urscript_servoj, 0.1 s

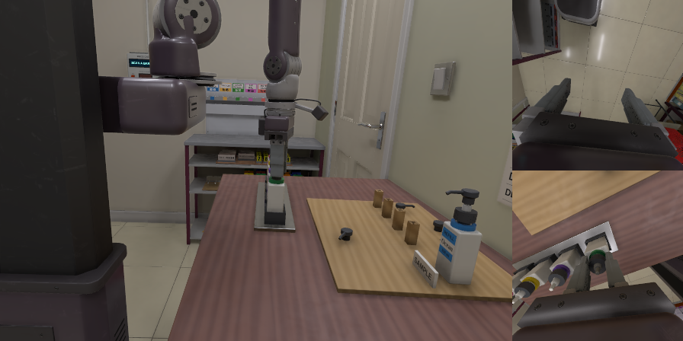R joints 66 2 60 117 -118 0 -22, 145 -377 133, 0 -2 -100, -96 26 -1, 30. L joints 9 30 -1 112 0 39 -9, 442 246 273, 0 0 -100, 0 100 0, 94. Torso joints 841. Base. Camera -554 -312 310, 97 -2 -25, -1 -100 4
servoj([1.1454, 0.0343, 1.0499, 2.0395, -2.0643, 0.0030, -0.3850]) # right
rq_move(174) # right
servoj([0.1492, 0.5262, -0.0184, 1.9465, 0.0004, 0.6883, -0.1495]) # left
rq_move(0) # left
set_torso([0.841])
set_base([0.000, 0.000, 0.0000])

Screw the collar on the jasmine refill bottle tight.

servoj([1.1466, 0.0409, 1.0467, 2.0375, -1.7954, 0.0011, -0.1514]) # right
rq_move(255) # right
servoj([0.1488, 0.5269, -0.0186, 1.9454, 0.0002, 0.6891, -0.1490]) # left
set_base([0.000, 0.000, 0.0002])
